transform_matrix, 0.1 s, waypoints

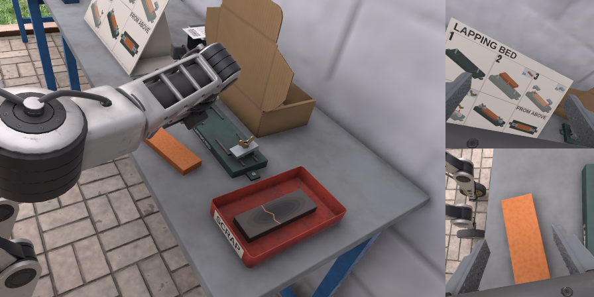R 452 -274 917, -9 52 -85, 99 16 -1, 76. L 439 305 1221, 91 -21 -37, -9 -94 32, 110. Camera 174 -745 1335, 52 55 -65, 80 -59 14
right matrix: -0.135 0.987 -0.092 0.452 0.837 0.164 0.522 -0.274 0.530 -0.007 -0.848 0.917; gripper: 0.076
left matrix: 0.414 -0.086 0.906 0.439 0.254 -0.945 -0.206 0.305 0.874 0.316 -0.369 1.221; gripper: 0.110

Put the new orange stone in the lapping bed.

right matrix: -0.132 0.987 -0.089 0.454 0.836 0.159 0.525 -0.277 0.533 -0.005 -0.846 0.900
